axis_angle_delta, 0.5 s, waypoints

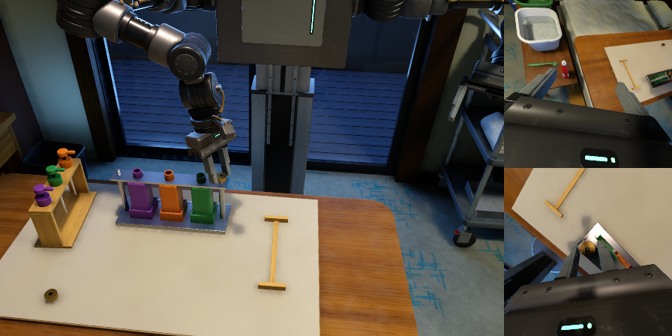R 477 -115 162, 13 19 -97, 84 -55 0, 34. L 479 427 347, 69 -34 -64, -42 -91 3, 110. Base. Camera 1289 56 820, -79 -9 -61, -12 99 1

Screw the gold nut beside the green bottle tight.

right position: 0.1 0.3 -0.2; rotation: -0.22 0.03 0.97 56.5
left position: 0.0 0.1 0.0; rotation: -0.97 -0.21 -0.14 0.1
base: 0.0 0.0 0.0
